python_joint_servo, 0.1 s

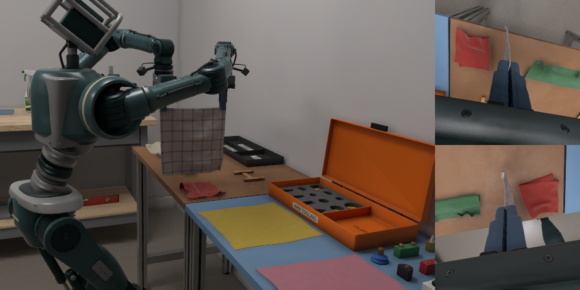R joints 106 18 -86 62 99 -105 -117, 558 -115 299, 1 0 -100, -31 -95 -1, 2. L joints 130 8 -100 98 128 -83 66, 337 -42 300, 1 1 -100, 31 95 1, 2. Torso joints 366. Base. Camera -537 -1320 526, 65 73 -23, 75 -66 3
right.servo_j([1.849, 0.317, -1.498, 1.075, 1.730, -1.827, -2.041])
right.gripper.move(0.002)
left.servo_j([2.268, 0.136, -1.745, 1.717, 2.240, -1.442, 1.160])
left.gripper.move(0.002)
torso.move(0.366)
base.move(0.000, 0.000, 0.000)

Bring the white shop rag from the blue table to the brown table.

right.servo_j([1.828, 0.350, -1.499, 1.093, 1.721, -1.817, -2.049])
right.gripper.move(0.001)
left.servo_j([2.245, 0.100, -1.755, 1.693, 2.220, -1.421, 1.168])
left.gripper.move(0.000)
